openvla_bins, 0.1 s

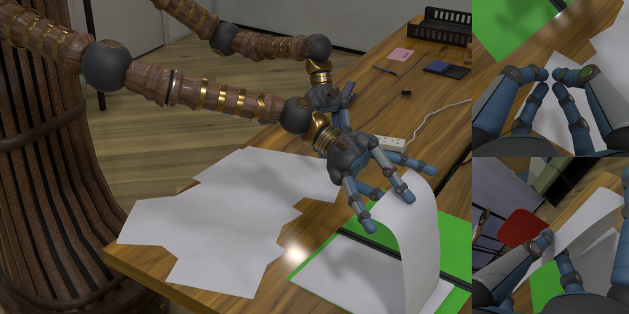R 335 82 1263, 72 61 -34, -25 68 69, 0, tips 0 -6 182, 127 0 172, 0 11 184, -126 0 172. L 256 -18 1714, 12 99 -7, -61 2 -80, 16, tips 0 17 179, 17 0 179, 0 -18 179, -18 0 179. Base. Camera 998, -2 -85 -52

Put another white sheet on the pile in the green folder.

116 132 142 132 126 132 0 128 128 128 128 128 128 128 128 128 128 128 128 128 128 127 128 128 128 20 128 128 128 128 128 128 128 128 128 128 128 128 128 128 128
